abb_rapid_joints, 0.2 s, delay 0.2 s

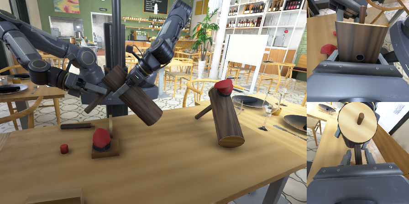R joints 61 46 56 111 28 38 -145, 468 -125 985, 27 92 -30, 87 -10 47, 42. L joints -10 44 12 88 23 57 79, 452 -68 982, -25 -68 -69, -95 32 2, 90. Torso joints 504. Base. Camera 1088 -156 1188, -87 32 -36, 33 94 5
T_ROB_R: MoveAbsJ [60.6,45.8,56.2,111.2,28.0,38.1,-145.2], vmax, fine, tool0;
T_ROB_R: g_MoveTo 41.9;
T_ROB_L: MoveAbsJ [-9.5,44.1,11.8,88.1,22.6,57.4,79.2], vmax, fine, tool0;
T_ROB_L: g_MoveTo 89.9;
Set_torso [504.2];
Set_base [0.0,0.0,0.0];

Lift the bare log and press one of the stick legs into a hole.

T_ROB_R: MoveAbsJ [64.5,37.0,52.2,111.5,24.5,45.3,-138.9], vmax, fine, tool0;
T_ROB_R: g_MoveTo 50.1;
T_ROB_L: MoveAbsJ [-6.6,37.1,12.1,98.5,27.0,45.5,77.7], vmax, fine, tool0;
T_ROB_L: g_MoveTo 79.8;
Set_base [0.1,0.1,0.0];
